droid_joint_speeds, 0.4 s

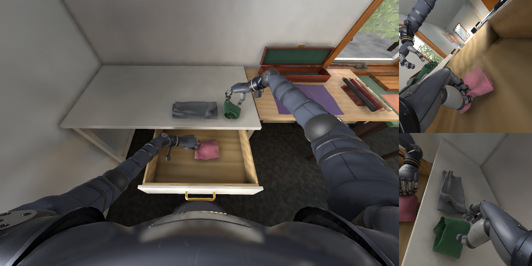R joints 63 29 -60 48 99 -60 -60, 684 -193 896, 4 10 -99, 45 89 10, 43, tips 15 18 125, 21 76 125, 4 76 125, -12 76 122, -27 78 109. L joints 26 15 -43 52 106 -54 -109, 493 16 690, 13 -45 -88, 0 89 -46, 4, tips 17 -32 125, 20 -52 126, 3 -51 127, -13 -47 121, -28 -49 109. Torso joints 740. Base. Head 0 57. Camera 120 0 1438, 54 0 -84, 0 -100 0

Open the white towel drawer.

[0.00, 0.00, 0.00, 0.00, 0.00, 0.00, 0.01, 0.56, 0.000, 0.000, 0.000, 0.000, 0.000, 0.000, 0.000, 0.000, 0.000, 0.000, 0.000, 0.000, 0.000, 0.000, 0.000, 0.02, 0.02, -0.02, -0.13, 0.17, -0.06, -0.17, 1.00, 0.000, 0.000, 0.000, 0.000, 0.000, 0.000, 0.000, 0.000, 0.000, 0.000, 0.000, 0.000, 0.000, 0.000, 0.000, -0.002, 0.000, 0.000, 0.000, 0.00, 0.00]
